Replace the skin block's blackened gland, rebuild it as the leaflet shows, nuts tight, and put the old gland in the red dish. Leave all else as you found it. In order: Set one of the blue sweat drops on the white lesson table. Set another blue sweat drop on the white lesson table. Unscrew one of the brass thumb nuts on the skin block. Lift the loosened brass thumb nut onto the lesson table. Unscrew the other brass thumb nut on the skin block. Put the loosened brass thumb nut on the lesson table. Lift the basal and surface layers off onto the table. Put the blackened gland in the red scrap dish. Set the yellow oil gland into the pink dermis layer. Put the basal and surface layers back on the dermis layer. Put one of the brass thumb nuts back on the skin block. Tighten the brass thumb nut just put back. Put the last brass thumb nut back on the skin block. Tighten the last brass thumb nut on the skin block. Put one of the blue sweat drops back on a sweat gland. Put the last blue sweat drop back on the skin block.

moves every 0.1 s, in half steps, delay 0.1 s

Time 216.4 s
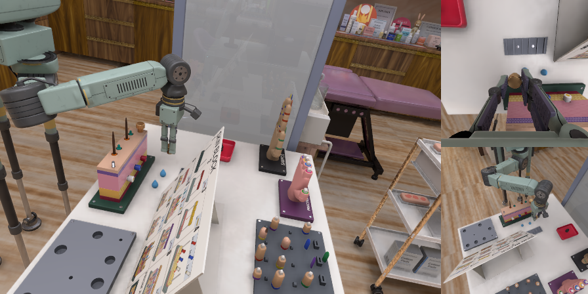C533 R480629445500600500493500400026e400588408

R484476455500394500500e471488491
R480478455498392501500e471492491
R479478458498394501500e472490493
R478478457500392500500e470490493
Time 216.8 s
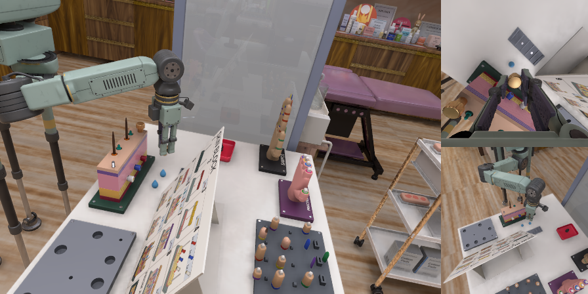C533 R476623434500600500573500432026e392585406

R475478456500394500500e467490492
R472478456500392500500e464484494
R472478456500394500500e470496493
R470478455500392500500e464488494
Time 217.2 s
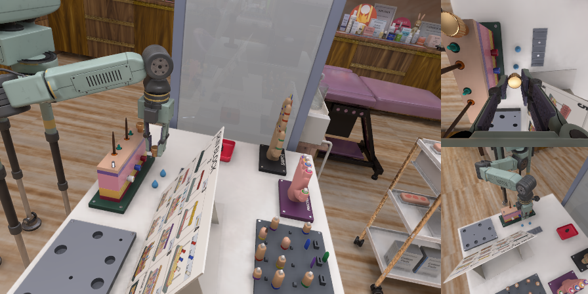C533 R470618424500600500600500503026e385583405

R465480456500394500500e462494493
R458478454498394501500e459490495
R456478450498396501500e454494494
R449476448500406500500e452500493
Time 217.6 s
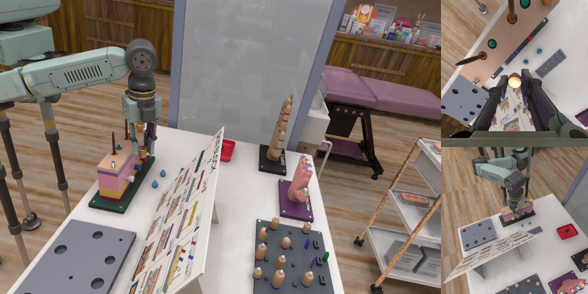C533 R462614415500600500568500573026e376581403

R445478449500420500500e453510490
R450486455498448501500e452498496
R462494468498476501500e458482504
R478498484e474484505
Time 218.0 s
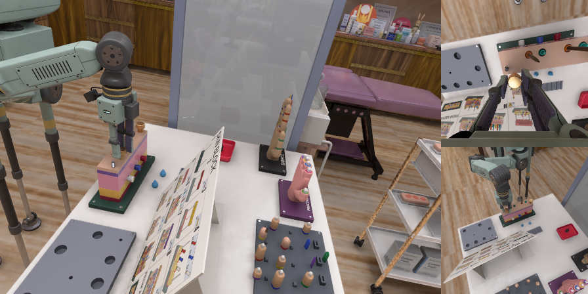C533 R451610404500600500526500597026e366581402

R490502493e487494502
hold
hold
R500498500500498500500
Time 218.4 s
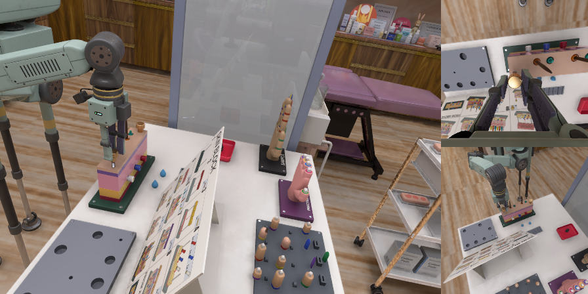C533 R449610403500600500524500597026e364580403

hold
R500500500
hold
R501504502500498500500
R501508502500494500500
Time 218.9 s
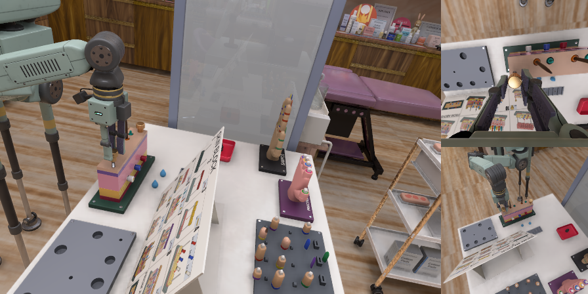C533 R449610403500600500523500597026e364580403

R500516500500488500500
R500520500500484500500
R500518500500486500500
R500512500500496500500
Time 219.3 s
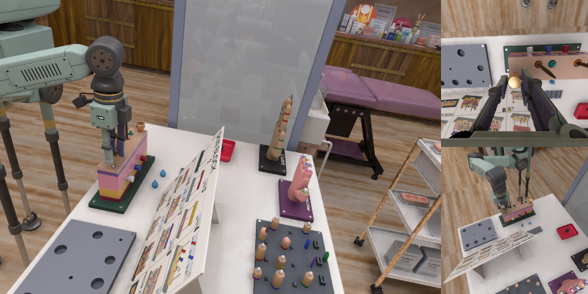C533 R449614403500600500514500599026e364583402

R500506500500528500500
R501502502500562500500
R501502502500590500500
R500502500502604499500e489468513
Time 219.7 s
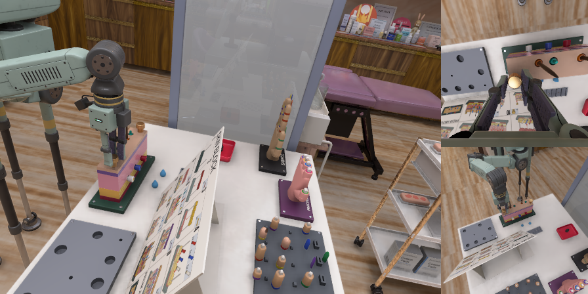C533 R449615403500600499542500591026e363581403

R500502500502610499500
R501502502500612500500e496488505
R501502502500610500500
R501502502500610500500e500500500
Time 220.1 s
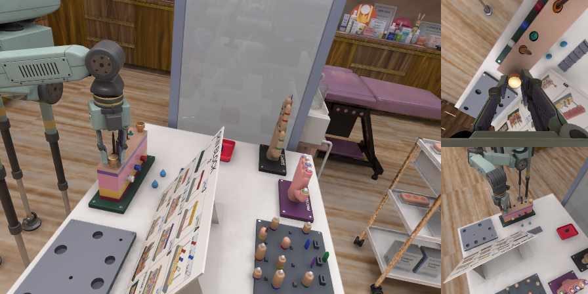C533 R449615403500600500595500533026e362576404

R500502500500610500500e502502499
R502502499502608499500e500508497
R502502499502612499500e499504498
R502502499500608500500e498496501
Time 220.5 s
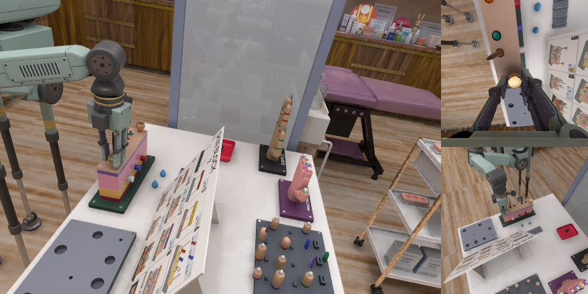C533 R449615403500600500588500453026e362577404

R500502500500608500500e500500500
R500502500500610500500e500500500
R502502499500612500500e500506497
R500502500500610500500
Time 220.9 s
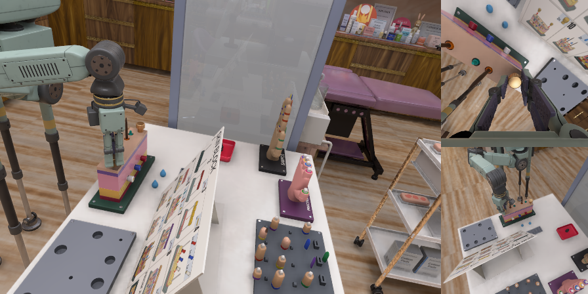C533 R449615403500600500528500404026e362576404

R500502500500610500500e502502499
R500502500498612501500e502502499
R500502500500608500500e505508496
R500502500500608500500e498498501
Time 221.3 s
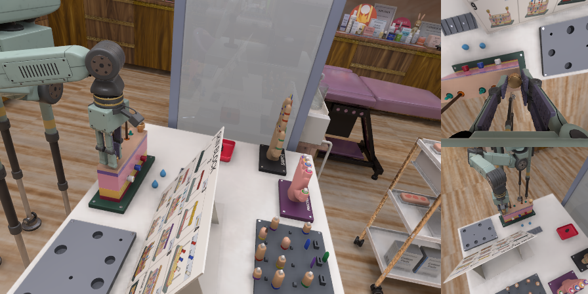C533 R449615403500600500448500414026e362577404

R500502500500608500500e501498502
R500502500500608500500e500500500
R500502500501596502500e501498502
R500502500501572502510e504510495
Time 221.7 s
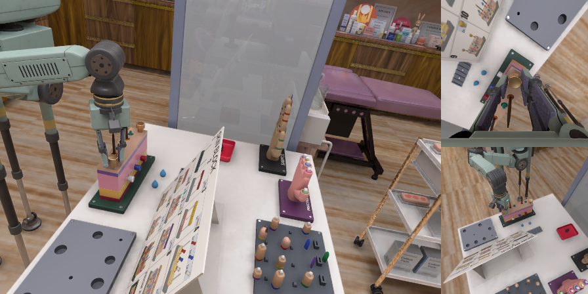C533 R449615403501600500406500467026e362576404

R500502500500526500508
R500502500500476500500e506522491
R500500500500428500500
R500498500500396500500
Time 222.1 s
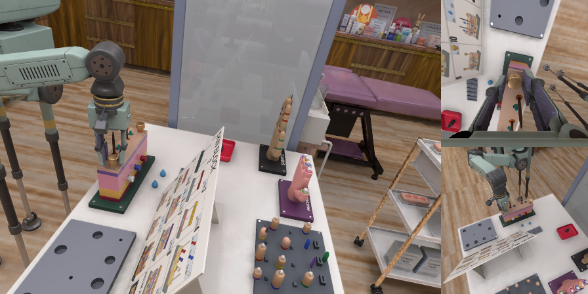C533 R449615403500600500401500489034e362579403

R500500500500384500500e503506498
R500500500500380500500
R500500500498380501500e500492503
R500500500500380500500
